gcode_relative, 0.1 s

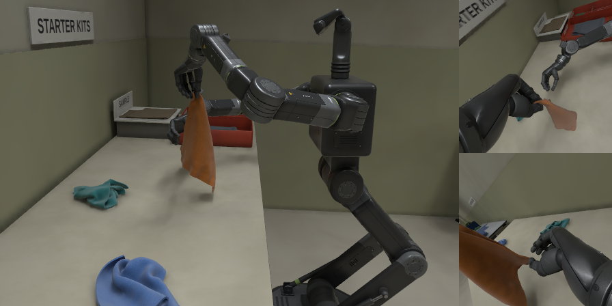R 565 -26 203, -24 88 -41, 96 27 0, 13, tips 16 35 123, 21 62 125, 4 65 125, -13 65 122, -28 67 110. L 511 83 382, -12 -12 -98, -70 71 0, 0, tips 16 -37 126, 22 -50 126, 4 -52 127, -12 -47 122, -28 -49 109. Base. Camera 375 1477 602, 1 -96 -29, -100 -2 4

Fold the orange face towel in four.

T1 G91 G1 X1.1 Y5.3 Z-1.9 A0.0 B0.0 C1.3 S18.1
T1 M100 (thumb) -0.7 -4.8 1.5
T1 M100 (index) 0.0 1.6 0.7
